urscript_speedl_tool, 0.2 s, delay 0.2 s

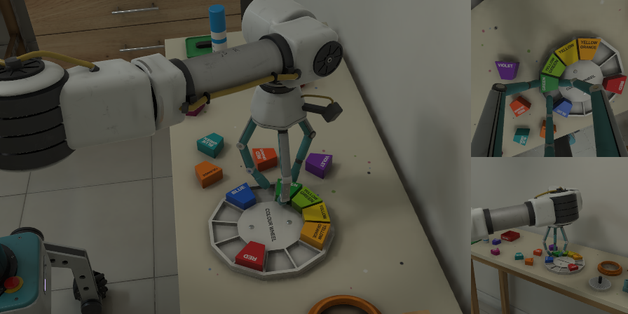R 31 704 734, -1 100 0, -79 -1 -61, 38, tips 0 -27 200, 23 14 200, -19 11 198. Camera 1513, -4 65 76, 100 6 0

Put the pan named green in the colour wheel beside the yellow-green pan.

speedl(in_tool([0.005, 0.003, -0.040, 0.00, 0.00, 0.00]), a=5)
rq_move(194)
set_thumb([0.000, -0.008, 0.001])
set_index([0.008, 0.008, 0.001])
set_middle([-0.011, 0.005, 0.000])
